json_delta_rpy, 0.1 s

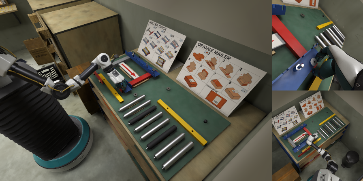R 451 -541 60, 0 0 -100, -4 -100 0, 30, tips 15 24 125, 23 68 125, 7 69 125, -10 41 66, -21 39 59. Base. Camera -34 -1069 757, 53 43 -73, 58 -81 -6

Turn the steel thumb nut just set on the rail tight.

{"arm": {"position": {"x": 4.4, "y": -0.4, "z": -0.2}, "rotation": {"roll": 0.0, "pitch": 0.1, "yaw": 2.7}, "grip": 0.30, "thumb": {"thumb_x": -0.1, "thumb_y": 3.6, "thumb_z": 0.0}, "index": {"index_x": 0.5, "index_y": -1.6, "index_z": 0.5}, "middle": {"middle_x": 0.0, "middle_y": -2.5, "middle_z": -0.2}}}
